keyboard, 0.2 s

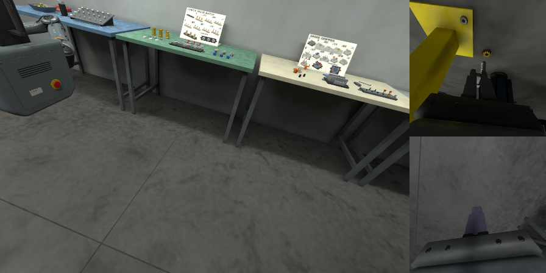R -1193 638 1187, 0 100 0, -28 0 96, 0. L -1047 1130 111, -26 83 -49, 92 6 -39, 12. Base. Camera 1232, 10 63 77, 99 -16 0

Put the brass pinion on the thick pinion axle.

L> a1 f8 s2 x12
